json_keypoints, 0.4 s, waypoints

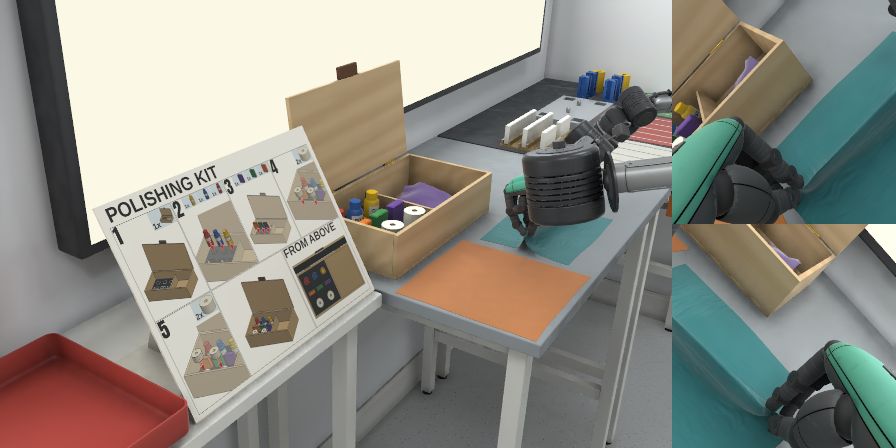R 482 -229 845, 2 0 -100, 98 22 2, 0, tips 14 36 125, 23 50 126, 5 51 126, -10 43 56, -22 42 51. L 483 -30 844, 2 0 -100, -97 23 -2, 0, tips 15 -39 125, 24 -48 125, 3 -46 124, -11 -43 56, -22 -42 51. Base. Camera 36 1218 1439, 53 -74 -42, -81 -58 0
{"right": {"points": [479.7, -229.0, 965.1, 472.4, -231.2, 844.9, 491.9, -226.8, 845.3], "thumb": [13.5, 36.2, 125.1], "index": [23.2, 50.4, 125.8], "middle": [4.9, 50.8, 126.0], "ring": [-10.1, 43.4, 55.6], "little": [-21.7, 41.7, 50.6]}, "left": {"points": [481.2, -30.0, 963.9, 473.4, -28.2, 843.7, 492.9, -32.7, 844.0], "thumb": [14.7, -38.8, 125.0], "index": [24.5, -48.2, 125.1], "middle": [2.7, -45.5, 124.5], "ring": [-10.5, -42.8, 55.9], "little": [-22.2, -42.1, 50.9]}, "base": [0.0, 0.0, 0.000]}

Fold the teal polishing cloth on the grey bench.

{"right": {"points": [498.5, -229.2, 997.3, 494.9, -231.2, 876.9, 514.4, -226.8, 877.9], "thumb": [16.7, 56.7, 118.0], "index": [20.6, 40.0, 121.6], "middle": [5.0, 41.5, 120.9], "ring": [-10.2, 43.7, 55.4], "little": [-21.3, 41.7, 50.5]}, "left": {"points": [500.3, -28.5, 996.1, 496.3, -27.7, 875.7, 515.8, -32.1, 876.7], "thumb": [16.6, -59.5, 116.8], "index": [20.9, -38.5, 120.5], "middle": [4.7, -38.4, 120.4], "ring": [-10.2, -42.6, 56.0], "little": [-21.8, -42.2, 50.9]}, "base": [0.0, 0.1, 0.000]}
